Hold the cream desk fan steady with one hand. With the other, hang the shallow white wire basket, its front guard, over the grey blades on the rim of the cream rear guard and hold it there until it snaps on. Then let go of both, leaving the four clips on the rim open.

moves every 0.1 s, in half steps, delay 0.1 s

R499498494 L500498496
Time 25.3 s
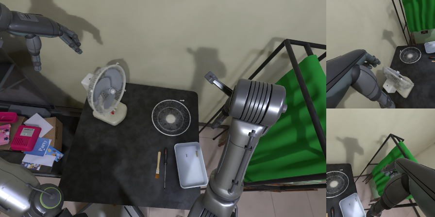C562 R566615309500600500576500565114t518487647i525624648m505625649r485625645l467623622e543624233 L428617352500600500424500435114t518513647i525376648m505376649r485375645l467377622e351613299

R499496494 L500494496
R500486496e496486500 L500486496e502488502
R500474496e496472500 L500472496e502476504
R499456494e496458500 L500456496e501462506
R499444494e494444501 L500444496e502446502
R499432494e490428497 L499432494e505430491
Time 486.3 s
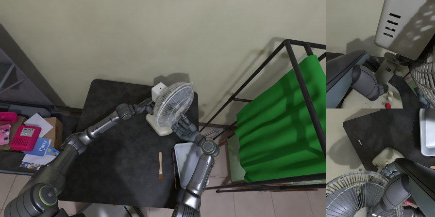C562 R550721350434484573498598520114t518487647i525615650m505625649r485625644l467623622e548714227 L527745371585549480476501403035t519470647i529420650m508415649r488449567l474450561e407748311

R518490514521496477500t501501500
R513488510520496479500t500501500i500497501
R507484505512498486500i500496501
R498482500505500491500i500497501
R494482499499502494500t500501500
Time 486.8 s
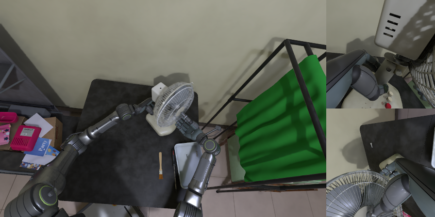C562 R553720353429485569512594533114t518487647i525616650m505625649r485625644l467623622e550711228 L527745371585549480476501403035t519470647i529420650m508415649r488449567l474450561e407748311

R492486497497502494500t500503500
R492488499t501504501
R494490499
R494490499t500504501i499498500
R494488499
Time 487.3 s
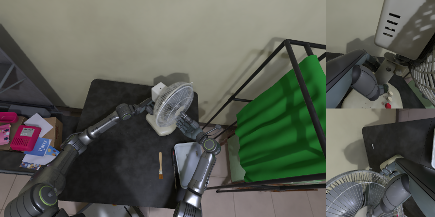C562 R553718353430487570515593532114t518488646i525617650m505625649r485625644l467623622e549711228 L527745371585549480476501403035t519470647i529420650m508415649r488449567l474450561e407748311

R496488498
R496488498 L502496496
R496488498
R496488498i500496501
R496486500i500495501
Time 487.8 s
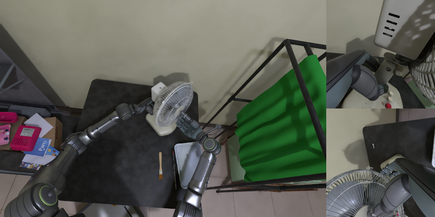C562 R552717353429487570515593532114t518490647i524619650m505625649r485625644l467623622e549711229 L527745371585549480476501403035t519470647i529420650m508415649r488449567l474450561e407748311

Rt501501500i500494501
Ri501493502
Ri501491502
Ri501490502
hold
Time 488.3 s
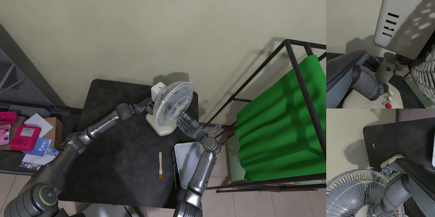C562 R552716354429488570515594532113t518491647i524619649m505625649r485625644l467623622e549710229 L527745372585549480476501403035t520470647i529420650m508415649r488449567l474450561e407747311

Rt502501500i500490502
Ri500489502
Ri500490503
hold
Ri499494501
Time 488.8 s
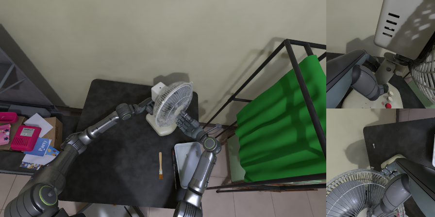C562 R552716354429488570515593532112t519490646i525615651m505625649r485625644l467623622e549710229 L527745371585549480476501403035t519470647i529420650m508415649r488449567l474450561e407748311

hold
Rt500501501i499497500
Ri500503499
Ri500506498
Ri500509497
Ri500511497
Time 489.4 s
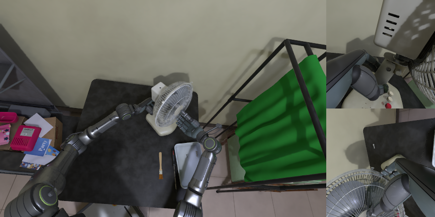C562 R553716354430488570516593532110t519491647i525612652m505625649r485625644l467623622e549710229 L527745371585549480476501403035t519470647i529420650m508415649r488449567l474450561e407748311

Rt499501500i500512497
Ri500512496
Ri501508498
Ri501503499
hold
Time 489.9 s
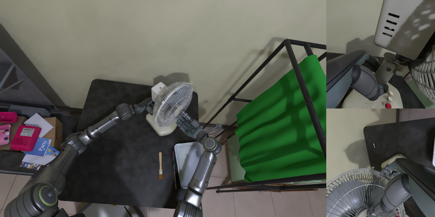C562 R552716354429487570515593533114t519491647i525624648m505625649r485625644l467623622e549710229 L527745371585549480476501403035t519470647i529420650m508415649r488449567l474450561e407748311

hold
Rt499501500
hold
hold
hold
Rt498500500
hold
hold
hold
Rt499501500
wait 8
Lt507458482m498525490
hold
hold
R496500497
R497506494
R499510492
R499514492t499501500
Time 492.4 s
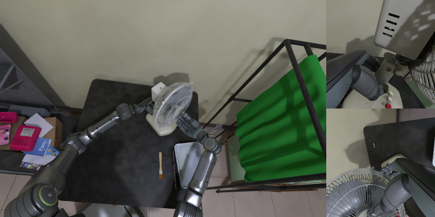C562 R553716354429487570515593533114t518491647i525624648m505625649r485625644l467623622e549710229 L527745371585549480476502403035t519470647i529420650m508416649r488449567l474450561e407748311

R499514492
R499514492
R501510492
R499506494498500500500
R499504494491502509500
